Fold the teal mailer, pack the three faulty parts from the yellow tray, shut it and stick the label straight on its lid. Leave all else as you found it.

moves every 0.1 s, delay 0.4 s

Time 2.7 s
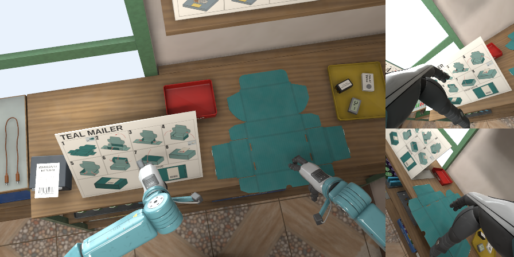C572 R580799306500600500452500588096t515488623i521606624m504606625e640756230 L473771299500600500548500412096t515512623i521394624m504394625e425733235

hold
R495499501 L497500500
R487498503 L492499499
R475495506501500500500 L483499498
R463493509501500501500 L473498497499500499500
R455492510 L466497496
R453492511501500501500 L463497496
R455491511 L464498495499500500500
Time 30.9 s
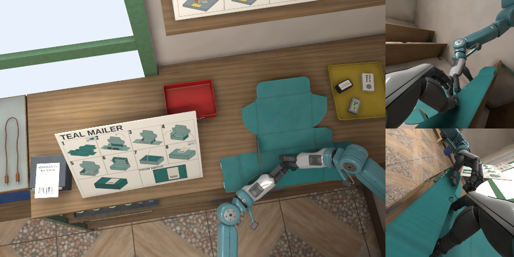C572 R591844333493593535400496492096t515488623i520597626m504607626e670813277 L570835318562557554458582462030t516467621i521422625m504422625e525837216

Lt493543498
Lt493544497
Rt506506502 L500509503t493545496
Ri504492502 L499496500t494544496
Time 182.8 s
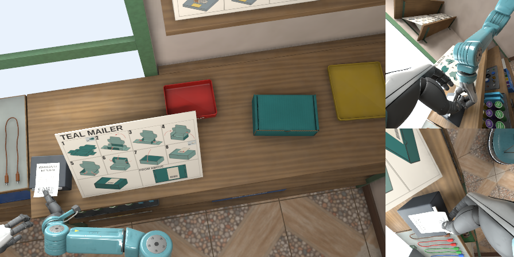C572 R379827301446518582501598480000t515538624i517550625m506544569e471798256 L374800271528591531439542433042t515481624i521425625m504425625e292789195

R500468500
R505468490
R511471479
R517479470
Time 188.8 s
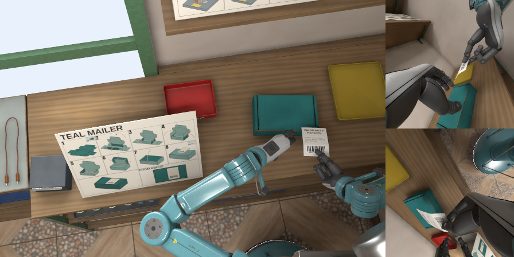C572 R593798326459518589498598480000t515538625i517549625m506545566e672790305 L567800333533591527430542443042t515481624i521425625m504425625e475789270

R491512540494497501500 L490508528503503507500t500498500i500502500m500502500
R489513544494496501500 L489510532503503508500t500494500i500504500
R489513544494496500500 L488510534504503509500t501487497i499509498m500505499
R489512544493496500500 L487510535504503509500t500499500i500501500m499500500
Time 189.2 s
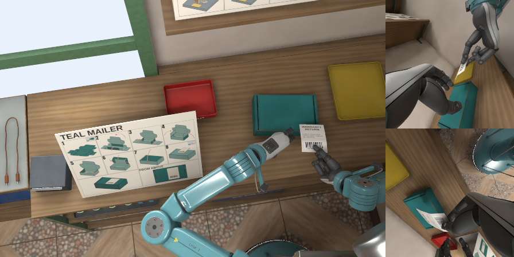C572 R591800331458520588498597477000t515538625i517549625m506545566e672789305 L566801336531591527428541444041t515481624i521425625m504425625e476789271

R490513542494496501500 L487509534504503508500t500495499i500504499m500503500
R493518532496497501500 L488510534504503509500t499506502i500497501m500501501
R497521520 L488510534504504509500t500503501i500500501
R499515508 L488509534504504509500t500501500
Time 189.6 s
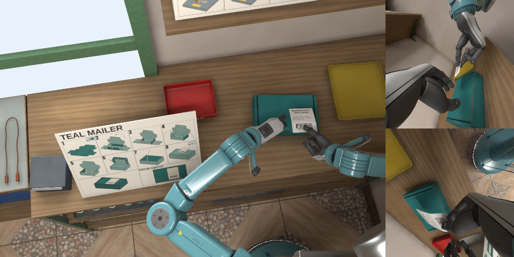C572 R587805349454528584499595468000t515538625i517549625m506545566e672789305 L561805350521593531421535450027t516472623i521432624m504429625e479790277

L488509534504503508500t500499500i500501500m500502500
R500500500500500500500 L488509533504502508500t500499500
L489509530504502508500i500501500m500502500
L492507523503502507500t500497500i500503500
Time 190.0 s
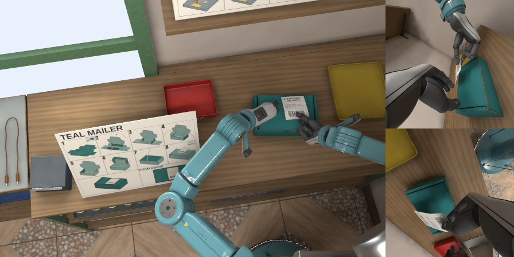C572 R585812360451532581500593463000t515538625i517549625m506545566e669790306 L556809363512593534415528455030t515475624i521430625m504430625e485790284

L495505515502502504500t500500501i500501500
L497502507t500501500
hold
hold
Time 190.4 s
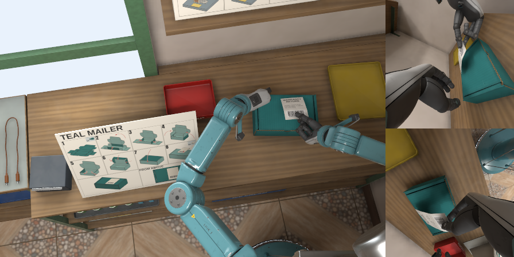C572 R584813361451532581500593463000t515538625i517549625m506545566e669790306 L550814378502592539410519461028t515474624i521432625m504432625e492790291

hold
L500500500
hold
R499500500 L500500501
hold
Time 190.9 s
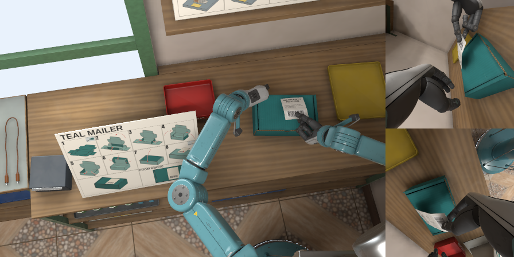C572 R584813361451532581500593463000t515538625i517549625m506545566e669790306 L549814381501591540409517462027t515475624i521433625m504432625e494789293

hold
L499499500
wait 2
R501511500500501500500 L510503501500503502500
R503521500500502500500 L522505502500507505500
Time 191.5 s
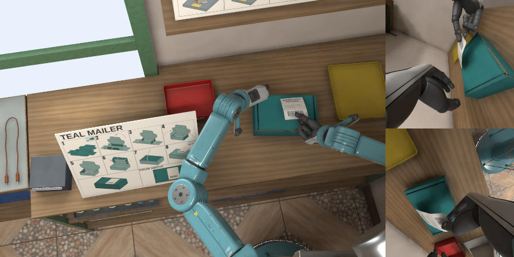C572 R584813361451532581500593463000t515538625i517549625m506545566e668790306 L549814381501591540409517462028t515475624i521433625m504432625e494789293

R503522500 L535508504500511507500
R502517500 L544509504500514508500
R500512500 L546511503500513507500e533495520
R500509500 L543510503500509505500
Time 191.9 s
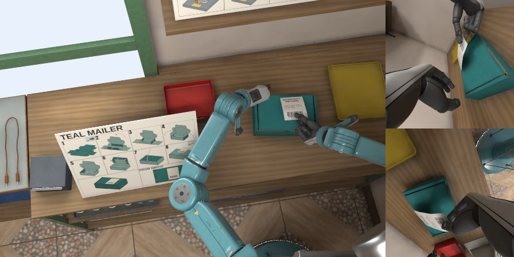C572 R584816361452532581499593463000t515538625i517549625m506545566e668791305 L552815381500591540408516465028t515475624i521433625m504432625e495789294

L538510502
L535511501
R500500500 L526516501
L516520500
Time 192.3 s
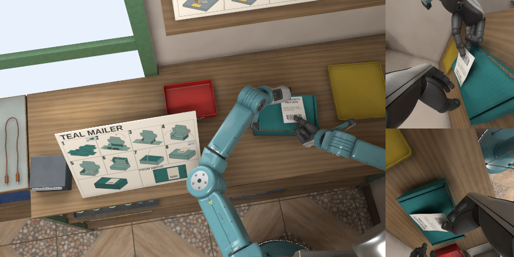C572 R585822361452532582499593463000t515538625i517549625m506545566e669795304 L567818383498591540402507481028t515475624i521433625m504432625e508788302

L507518500
L502511500
L499508500
Li500498501
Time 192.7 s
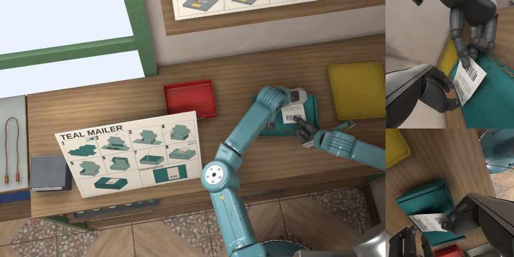C572 R585824361452532582499593463000t515538625i517549625m506545566e669795304 L582825383498592540401505484028t515475624i521433625m504432625e518789305

Lt501499501
Li501497501
Rt500505499i500499500
R500497499t500502499 Lt501499500
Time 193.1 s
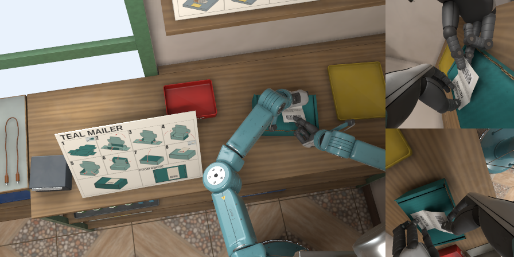C572 R585824361452532582499593463000t516538625i517549625m506545566e669795304 L584827383498591541401505484027t515475624i521434625m504432625e519791305

R500494499t500499500i500501500
Rt500498500 Li501496501
R499497498t500497500i500501500
R499498498t500497500
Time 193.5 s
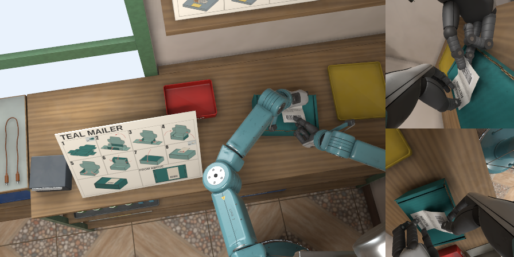C572 R585824361452532582499593463000t516538625i517550625m506545566e669795304 L583827383498591541401505484027t515474625i521433625m504432625e519791305

Rt500494500i499508501m500500501
Rt500490500i497520501m500499504 Li500495501
Ri498520498m500499505 Lt502499499
Rt500496500i498521496m500500505
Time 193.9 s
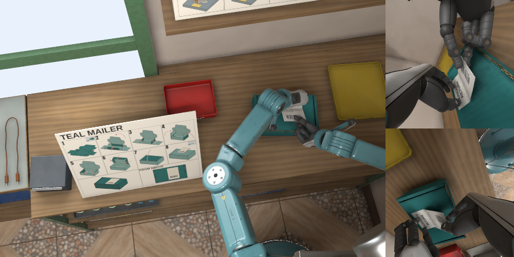C572 R585823361452532582499593463000t516536625i517550625m506545566e669795304 L583827383498591541401505484027t515474625i521434625m504432625e519791305

Rt499501500i498514496m500500502
Ri498507498m500500502 Li501494501
Rt500502500i499503500m500500502
Ri499500501m500500502
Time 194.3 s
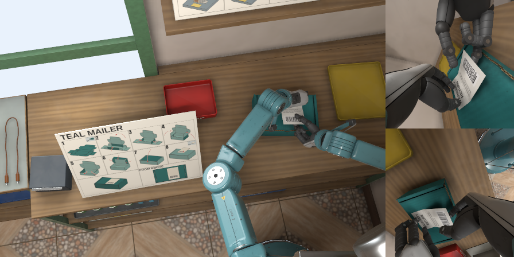C572 R585822361452532582499593463014t516527625i515567625m506544570e669795304 L583827383498591541401505484027t515474624i521434625m504432625e519791305

Ri499498501
Ri499496502m500500501 Lt501501501i501494501
Ri500494501
Ri500494501
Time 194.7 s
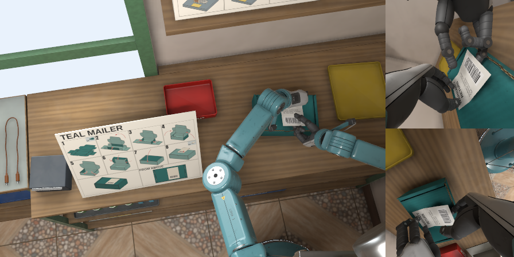C572 R585822361452532582499593463016t515528625i515574623m506544573e669794304 L583827383499591541401506484026t515473624i521433625m504432625e519791305

Ri500494500
hold
Ri501497500 Lt501502501
Ri500499500 Lt501503501
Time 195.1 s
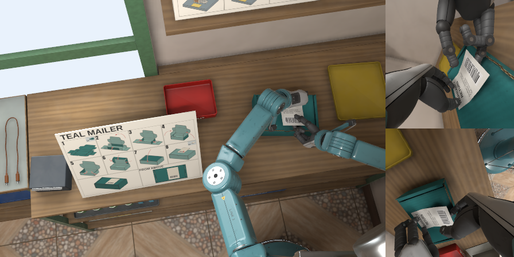C572 R585822360452532582499593463013t515529625i514570625m506543574e669795304 L583827383498591541401506484026t515473624i521432625m504432625e519791305

Li500495501
hold
hold
Lt501503500
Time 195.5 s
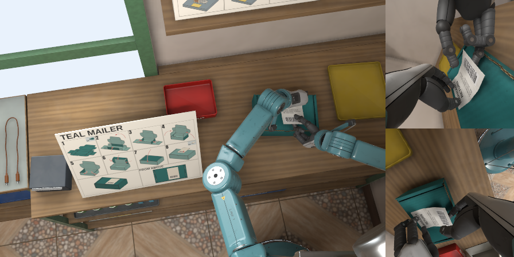C572 R585822360452532582499593463011t515529625i515565625m506544574e669795304 L583827383498591541401505484026t515473624i521432625m504432625e519791305

hold
R500501502 Lt501504500
hold
Li501496502
R500501501
Li501496501
Lt501501501
R500501499
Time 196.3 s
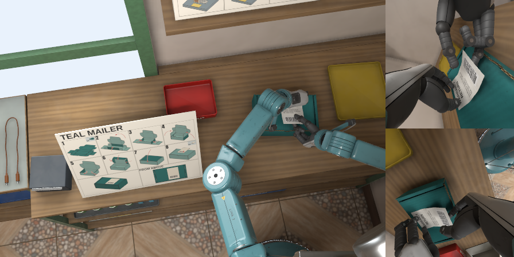C572 R585822361452532582499593463011t515529625i515565625m506544574e669794304 L584827383499591541401506484028t515474624i521432625m504432625e519791305

R500500496
R500500492 Lt501501501i501497501
R501500489 L499507500t501503501i501495501m500498500
R505500486 L499501500t501503500
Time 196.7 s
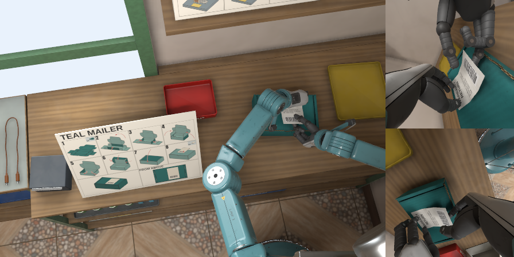C572 R585822361452532582499593463011t515529625i515565625m506544574e669795304 L583827383499591541401506484029t515476624i521431626m504432625e519791305

R511498485 L499496498i500495500
R520496482e521505493 L500497487t500503500
R526493481499501501500t500497500i500502500 L500500477t499500500i500500499
R525495491498504503500 L499508481t499499500i500503500
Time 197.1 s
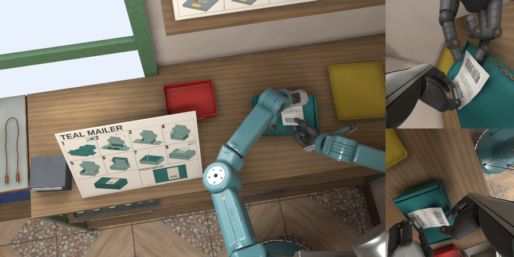C572 R585822356452532582499593463011t515529625i515565625m506544574e670795303 L583827383498591541401505484029t515475625i521431626m504431625e519791305

R521497503497507506500i500502500 L500511493i500503500
R519498509496508508500t500496500i500504500 L500510500
R519499510496508508500t500498500i500503500 L499508501t501498500i500502500
R519499510496508508500t500495500i500505500 L499501501t501497499i500502499
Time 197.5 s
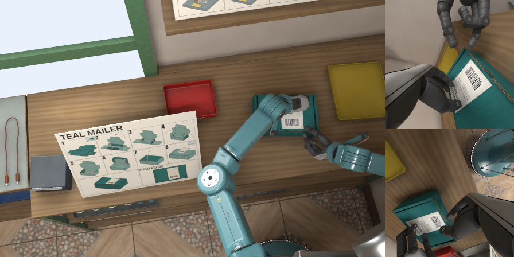C572 R594819349453532582497593462012t515528625i515566625m506544574e679797301 L583827377498591541401505484035t516478625i521427626m504430625e515792303

R518498510495509508500t500498500i500502500 L499495499
R518497510496509507500t500494500i500506500 L499495487t501498499
R518497509496509508500t500498500i500502500 L499499476
R518498509496509508500t500494500i500506500 L500509481t500501501e487504493
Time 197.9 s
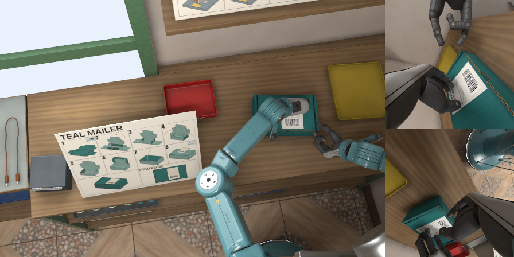C572 R603819352459532585483589458017t515524625i515569625m506544574e686798298 L583827376498591541401505484034t514478625i521429626m504430625e514793302

R519499510496508508500t500498500i500501500 L501512494i500499501
R519498510496508508500t500493500i500507500 L500509500
R519498510496509508500t500498500i500501500 L499507500
R518498510496509508500t501493500i500507500 L499500501
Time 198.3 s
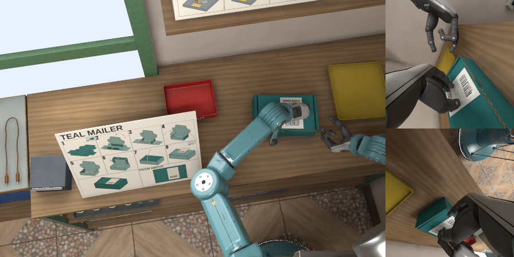C572 R611817356467533588467584456024t515520625i515574625m506544574e691799295 L583827370498591541401505484030t515475624i521431625m504430625e510794300

R518498510496508507500t501498500i500501500 L499494499t502501500i501498500
R518498509496508507500t500493500i500507500 L500494488
R518498509496509508500t500498500i500502500 L500499477
R518497509496509508500t500493500i500507500 L500509482
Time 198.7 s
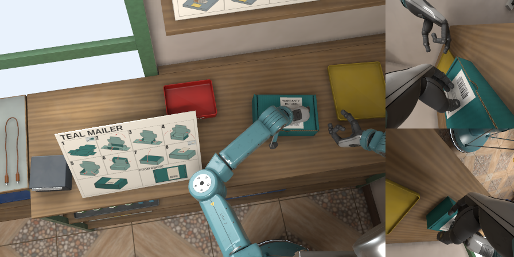C572 R619816360474535590452576457031t515515625i515579625m506544574e696799291 L583828369498591541401505484030t514476625i520431625m504430625e509794300

R518497509496508508500t500498500i500502500 L500513493i500501500
R515499508497507506500t500494500i500506500 L500510500t499500500
R510500506498505504500 L500507500t500499500
R505500504 L499501501
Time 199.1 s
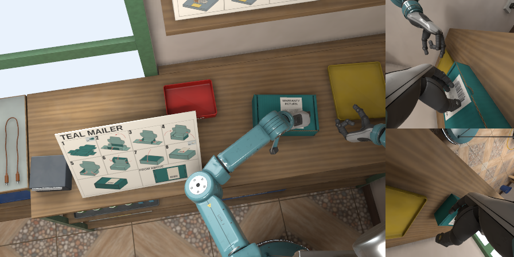C572 R626816364480537591440569459039t515510625i515584625m506544574e700800289 L583826364498591541401505484032t516477625i521429625m504430625e506794298

R502500502499501501500 L499493501t501499500i500499500m500499500
L497482502
L495473503500498499500t501502500i500498500m500498500
L489476507500494497500t500503500i500497500m500497500
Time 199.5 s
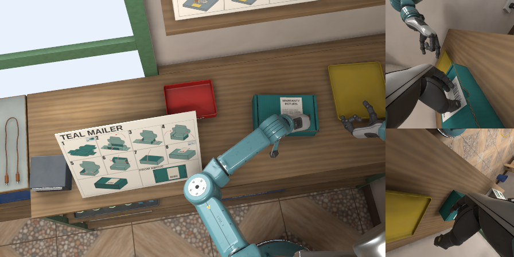C572 R633815367486540591430561462048t515504625i515590625m506544574e702800287 L583828363498591541401505484032t514477625i521430625m504430625e505796297

L483483510499491495500i500498500m500498500
L479485512499489494500t500505500i500496500m500496500
L478486512499489494500t500502500i500498500m500498500
L479486512499489495500t500506500i500495500m500495500
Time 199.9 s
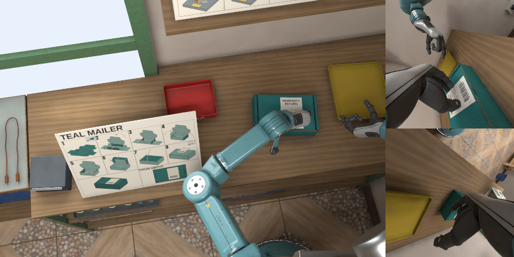C572 R633815367486540590429560462049t515503625i515590625m506544574e702800287 L581820364498591541402506482034t515477625i521429625m504429625e504793298

L479487513499488495500t500502500i500499500m500498500
L479486513500488495500t500506500i500494500m500494500
L479487512500489495500t500501500i500498500m500499500
L482489510500491495500t500505500i500494500m500495500
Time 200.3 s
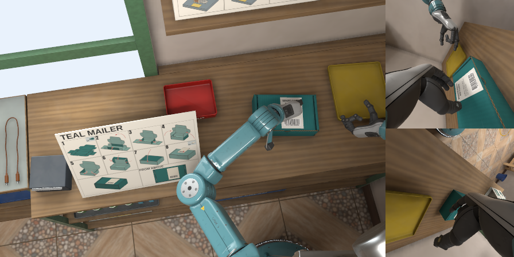C572 R633815367486540590429560462049t515503625i515590625m506544574e702800287 L573814368499592539407513467041t515481625i521425625m504425626e500791297

L488493507499494497500
L494497503499497499500i500497500
L498499501
hold
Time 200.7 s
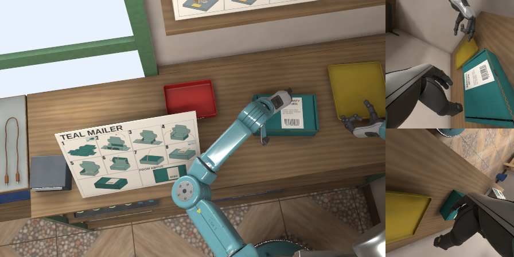C572 R633815367486540590429560462049t515503625i515590625m506544574e702800287 L564808374500593538415520452050t515485625i521421625m504421626e497789295

hold
hold
hold
hold
R500500499
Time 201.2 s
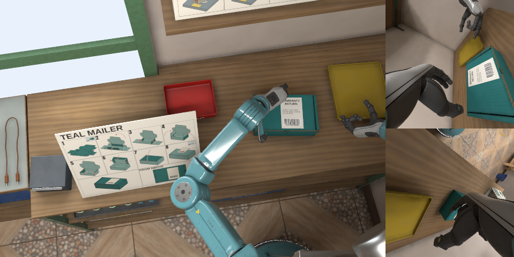C572 R633815367486540590429560462049t515503625i515590625m506544574e702800287 L562807375500593537417521448057t515489625i521417625m504417626e496789295

hold
hold
hold
hold
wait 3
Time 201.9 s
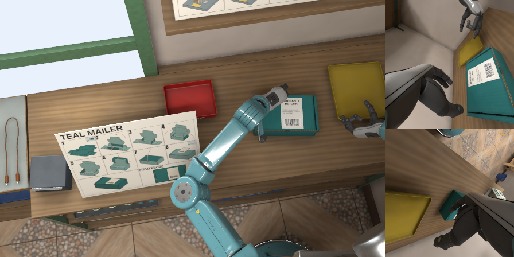C572 R633815367486540590429560462049t515503625i515590625m506544574e702800287 L562807375500593537417521448057t515489625i521417625m504417626e496789295

hold
hold
hold
hold
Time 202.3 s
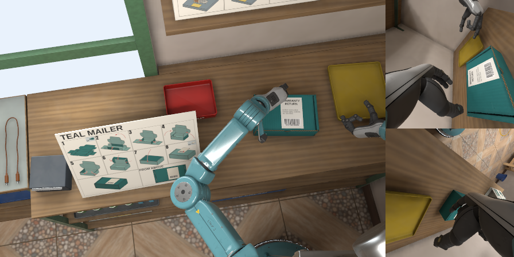C572 R633815367486540590429560462049t515503625i515590625m506544574e702800287 L562807375500593537417521448057t515489625i521417625m504417626e496789295

hold
hold
hold
hold
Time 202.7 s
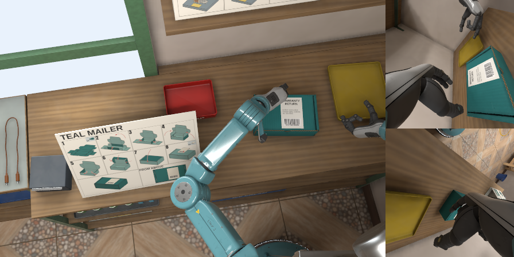C572 R633815367486540590429560462049t515503625i515590625m506544574e702800287 L562807375500593537417521448057t515489625i521417625m504417626e496789295

done
